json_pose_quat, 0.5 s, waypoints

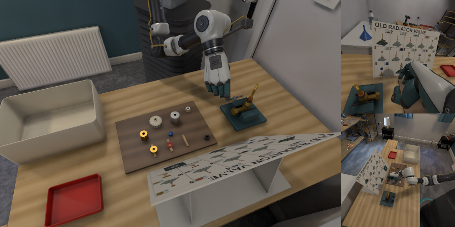R 568 -393 163, 35 20 -92, 54 -84 2, 11, tips 17 28 106, 17 66 107, 6 43 75, -10 40 66, -21 39 59. Base. Camera 703 -825 584, -41 45 -79, 75 67 -1
{"arm": {"position": [0.568, -0.393, 0.163], "rotation": [0.047, -0.939, -0.277, -0.201], "gripper": 0.011, "thumb": [0.017, 0.028, 0.106], "index": [0.017, 0.066, 0.107], "middle": [0.006, 0.043, 0.075], "ring": [-0.010, 0.040, 0.066], "little": [-0.021, 0.039, 0.059]}, "base": [0.000, 0.000, 0.000]}

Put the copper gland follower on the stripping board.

{"arm": {"position": [0.626, -0.304, 0.177], "rotation": [0.082, -0.872, -0.440, -0.199], "gripper": 0.012, "index": [0.017, 0.067, 0.107], "middle": [0.006, 0.043, 0.074], "ring": [-0.010, 0.040, 0.067]}}
